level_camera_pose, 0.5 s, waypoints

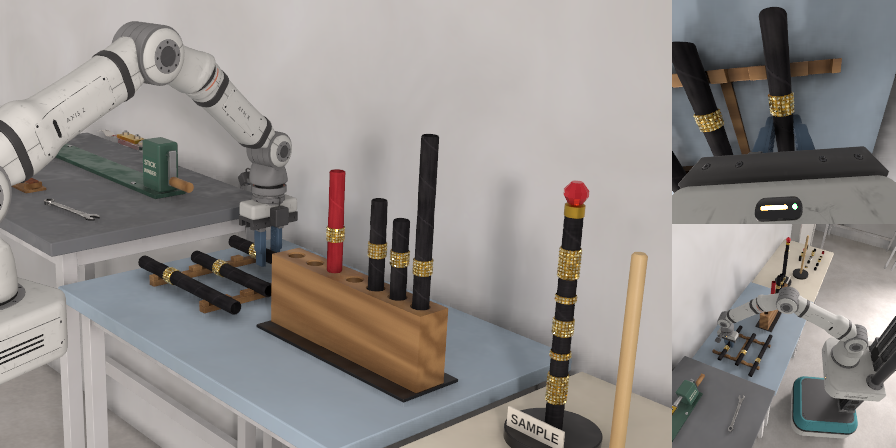R -114 689 2019, 0 100 0, 76 0 65, 24. Camera 720, 1 29 96, 100 -3 0
R471672755500600500576500565024

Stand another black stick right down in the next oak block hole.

R481639743530591527587462532019
